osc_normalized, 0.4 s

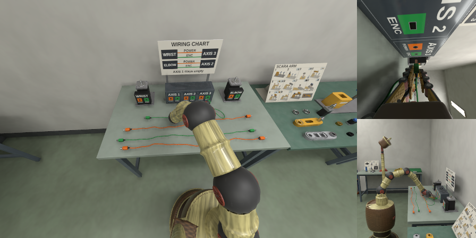R 717 174 53, 70 -71 -2, 0 -2 100, 15. Camera 49 215 702, 58 16 -80, 26 -96 0

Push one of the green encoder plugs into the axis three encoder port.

[0.050, 0.010, 0.005, -0.020, -0.002, 0.014, 1.00]
